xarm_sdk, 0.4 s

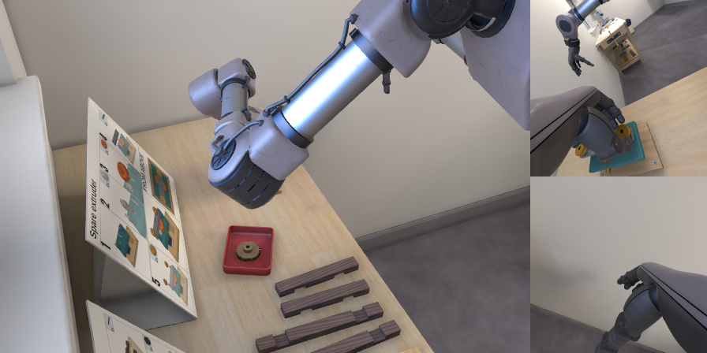R 636 -9 972, 0 0 -100, 100 0 0, 96, tips 15 -12 123, 26 105 124, 5 106 125, -16 106 122, -40 102 103. L 374 379 967, 1 -1 -100, -38 92 -2, 25, tips 19 -26 124, 22 -67 125, 5 -65 126, -12 -42 57, -27 -39 51. Base. Camera -570 559 1720, 75 -15 -65, -20 -98 0
right.set_servo_cartesian([635.5, -9.1, 972.5, -180.0, 0.0, 90.0])
right.set_gripper_position(850)
right.move_thumb(15.0, -12.1, 123.1)
right.move_index(25.9, 105.4, 124.4)
right.move_middle(5.0, 106.3, 125.3)
right.move_ring(-16.1, 106.2, 121.7)
right.move_little(-39.7, 102.0, 103.2)
left.set_servo_cartesian([373.7, 378.7, 967.1, -179.1, 0.2, -157.5])
left.set_gripper_position(221)
left.move_thumb(18.7, -26.0, 124.1)
left.move_index(22.2, -66.8, 125.4)
left.move_middle(5.0, -65.1, 125.5)
left.move_ring(-11.7, -41.9, 56.8)
left.move_little(-27.5, -38.9, 51.1)
base.move(0.0, 0.0, 0.0)

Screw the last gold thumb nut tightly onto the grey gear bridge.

right.set_servo_cartesian([635.7, -9.1, 972.6, -180.0, 0.0, 90.0])
right.move_ring(-16.1, 106.2, 121.8)
left.set_servo_cartesian([372.8, 378.7, 998.3, -179.2, 0.2, -143.2])
left.set_gripper_position(500)
left.move_thumb(15.2, -9.7, 124.2)
left.move_index(23.9, -83.8, 125.5)
left.move_middle(5.0, -83.3, 125.2)
left.move_ring(-11.5, -40.2, 65.3)
left.move_little(-27.2, -37.0, 58.7)
base.move(0.0, -0.2, 0.0)
